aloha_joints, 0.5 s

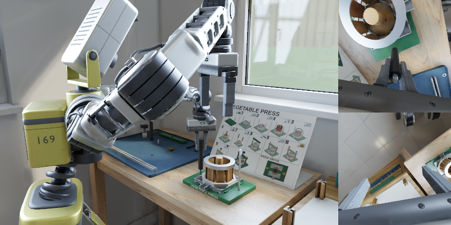R joints 147 62 -108 104 -55 115 -134, 330 -301 404, 0 0 -100, 0 100 0, 110. L joints 94 31 -95 91 -87 86 -43, 477 118 142, 0 0 -100, -98 22 0, 19. Torso joints 347. Base. Camera 42 -881 535, 28 93 -22, 96 -29 -2
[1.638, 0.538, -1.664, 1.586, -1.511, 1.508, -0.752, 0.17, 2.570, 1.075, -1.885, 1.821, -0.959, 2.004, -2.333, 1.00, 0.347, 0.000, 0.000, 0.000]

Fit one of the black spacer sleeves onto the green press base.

[1.592, 0.536, -1.686, 1.583, -1.551, 1.463, -0.751, 0.00, 2.569, 1.074, -1.885, 1.820, -0.960, 2.004, -2.334, 1.00, 0.347, 0.000, 0.000, 0.000]
